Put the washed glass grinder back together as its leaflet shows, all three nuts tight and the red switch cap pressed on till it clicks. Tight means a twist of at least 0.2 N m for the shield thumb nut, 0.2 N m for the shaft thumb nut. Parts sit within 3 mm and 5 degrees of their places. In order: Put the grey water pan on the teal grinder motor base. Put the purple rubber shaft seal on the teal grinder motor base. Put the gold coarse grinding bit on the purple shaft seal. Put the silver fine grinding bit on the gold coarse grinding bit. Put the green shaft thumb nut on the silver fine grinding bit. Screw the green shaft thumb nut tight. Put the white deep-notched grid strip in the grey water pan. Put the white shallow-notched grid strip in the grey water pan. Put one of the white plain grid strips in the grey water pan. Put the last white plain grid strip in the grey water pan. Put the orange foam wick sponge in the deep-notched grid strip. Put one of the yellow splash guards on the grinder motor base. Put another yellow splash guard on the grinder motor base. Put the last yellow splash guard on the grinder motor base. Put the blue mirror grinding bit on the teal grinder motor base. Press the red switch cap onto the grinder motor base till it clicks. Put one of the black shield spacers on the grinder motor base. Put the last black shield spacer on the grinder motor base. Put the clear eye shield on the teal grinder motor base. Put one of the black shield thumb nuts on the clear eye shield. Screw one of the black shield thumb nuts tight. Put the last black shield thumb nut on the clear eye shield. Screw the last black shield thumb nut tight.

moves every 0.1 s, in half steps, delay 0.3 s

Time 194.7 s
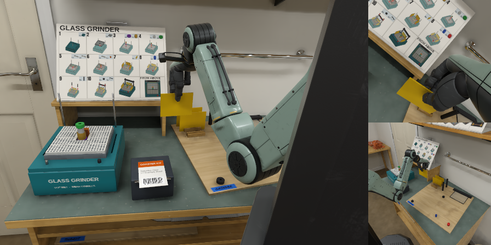C526 R491570447497599510477489597000t520547648i531564649m509564649r487551568e540574361

R389474463497506499500
R387474474500506500500
R386474484500504500500
R385474492500504500500
R384478502501504502500
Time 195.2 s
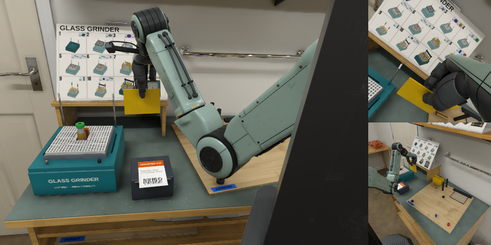C526 R461562435499599510482490598000t520547648i531564649m509564649r487551567e520566359

R384486510501504502500
R395510512
R408536510501502502500
R438560508
R467572505
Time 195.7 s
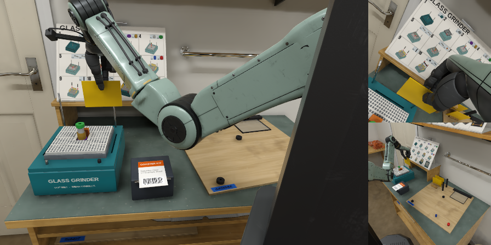C526 R429559436500600510486490599000t520547648i531564649m509564649r487551567e501550362

R488564503502500503500
R498548501
R503528501
hold
R501500502
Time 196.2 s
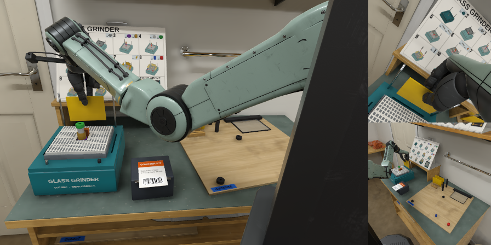C526 R420575437500599510487490599000t520547648i531564649m509564649r487551567e499549360

hold
R501502502498500501500
R501504502497502502500
R502508503494502502500
R501508502
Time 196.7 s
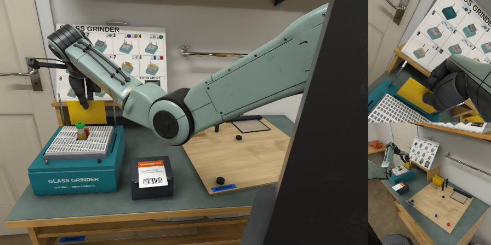C526 R420577437499599510487490599000t520547648i531564649m509564649r487551567e499549360

R501502502
hold
hold
R500502500
R500506500499502498500
R500510500
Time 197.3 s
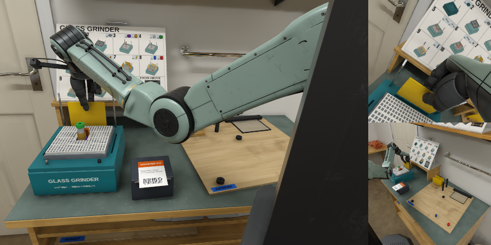C526 R420578437498600508488492599000t520547648i531564649m509564649r487551567e499549361

R499510498
R501510497
R500510500
R500510500
R500510500
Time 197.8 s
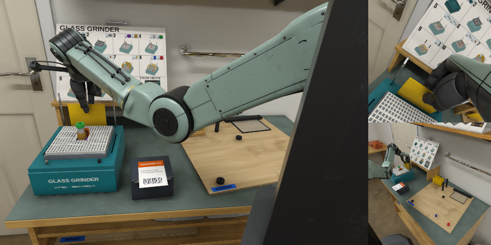C526 R420580437499600507489493599000t520547648i531564649m509564649r487551567e499549361

R500512500
R500510500
R502508499
R502506499500496500500
R500502500500492500500
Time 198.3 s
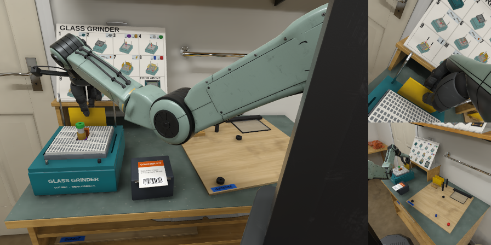C526 R420583437499600507489493599000t520547648i531564649m509564649r487551567e500549360

hold
hold
hold
R501500497
Rt501510497i499496499m499495498r500501500
